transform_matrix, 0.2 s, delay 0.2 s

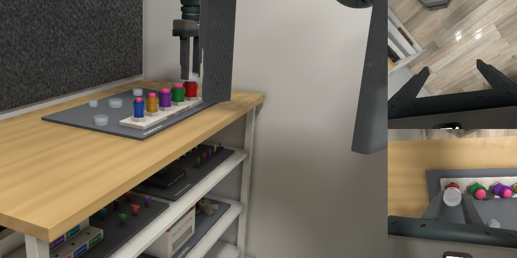R 134 -737 97, 0 0 -100, 97 26 0, 46. L 716 115 266, 0 0 -100, 0 100 0, 128. Base. Camera 951 310 341, -60 -74 -30, -79 62 3
right matrix: -0.261 0.965 -0.001 0.134 0.965 0.261 0.001 -0.737 0.001 -0.001 -1.000 0.097; gripper: 0.046
left matrix: -1.000 -0.001 -0.002 0.716 -0.001 1.000 0.001 0.115 0.002 0.001 -1.000 0.266; gripper: 0.128
base: 0.000 0.000 0.000

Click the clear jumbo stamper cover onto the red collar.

right matrix: -0.261 0.965 0.000 0.133 0.965 0.261 -0.001 -0.737 -0.001 0.000 -1.000 0.085; gripper: 0.036
left matrix: -1.000 -0.001 -0.001 0.716 -0.001 1.000 0.000 0.115 0.001 0.000 -1.000 0.266
